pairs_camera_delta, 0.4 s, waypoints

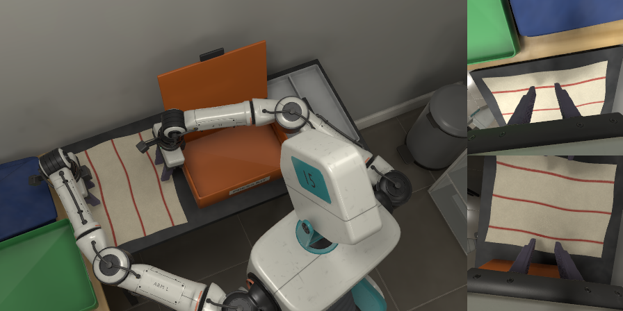R -210 41 1717, -22 48 85, -37 -85 38, 45. L -407 110 1677, 13 35 93, -38 -85 38, 45. Base. Camera 1636, 4 -42 -91

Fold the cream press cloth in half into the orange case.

R: position x=-4 y=+12 z=+29 rotation rx=+0.0 ry=-0.1 rz=-0.1 | L: position x=-1 y=+10 z=+29 rotation rx=-0.1 ry=-0.1 rz=+0.0 | base forward=+0 left=+0 turn_left=+0.0
